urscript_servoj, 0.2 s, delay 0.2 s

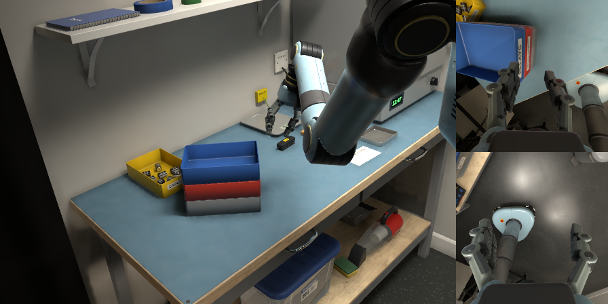R joints 29 0 85 0 -115 0, 515 -241 218, 0 0 -100, 0 -100 0, 104. L joints 28 11 84 -10 -108 -5, 521 399 221, 5 34 -94, 6 -94 -34, 40. Torso joints 725. Camera -562 444 738, 88 8 -47, 5 -100 -8
servoj([0.5131, 0.0001, 1.4887, -0.0003, -2.0037, 0.0001]) # right
rq_move(0) # right
servoj([0.4910, 0.1961, 1.4675, -0.1800, -1.8803, -0.0928]) # left
rq_move(157) # left
set_torso([0.725])

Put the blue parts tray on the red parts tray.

servoj([0.5123, -0.0003, 1.4905, -0.0005, -2.0031, -0.0001]) # right
servoj([0.4223, 0.1237, 1.5788, -0.2779, -1.8445, -0.0656]) # left
